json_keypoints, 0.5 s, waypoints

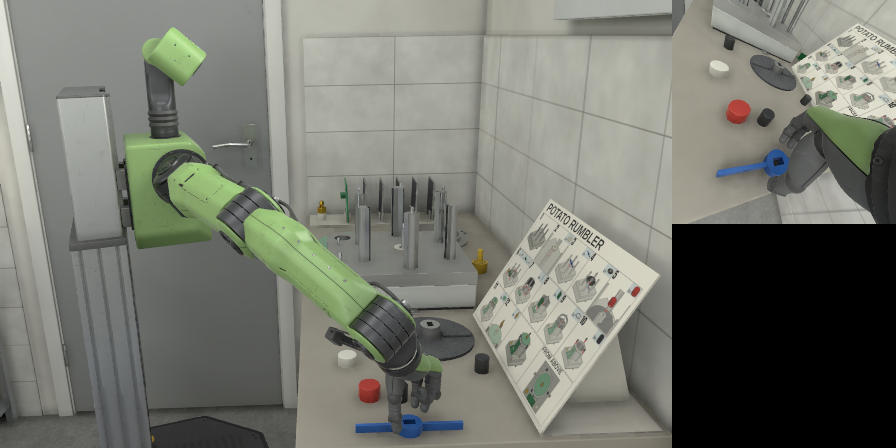R 328 -677 793, 0 0 -100, 83 56 0, 55, tips 15 12 125, 24 82 125, 6 82 125, -10 40 67. Base. Camera -50 -1415 1360, 32 90 -30, 94 -34 -2
{"arm": {"points": [328.2, -677.4, 912.5, 296.9, -698.0, 792.5, 359.2, -656.0, 792.6], "thumb": [15.2, 11.8, 124.7], "index": [23.9, 82.1, 125.4], "middle": [6.4, 81.6, 125.3], "ring": [-10.0, 40.0, 66.5]}, "base": [0.0, 0.0, 0.000]}

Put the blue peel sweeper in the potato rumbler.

{"arm": {"points": [328.5, -677.3, 895.8, 296.2, -697.2, 775.9, 360.2, -657.7, 775.7], "thumb": [15.3, 11.6, 124.7], "index": [23.9, 82.3, 125.6], "middle": [5.6, 81.9, 125.3], "ring": [-10.0, 40.0, 66.6]}, "base": [-0.2, 0.0, 0.000]}
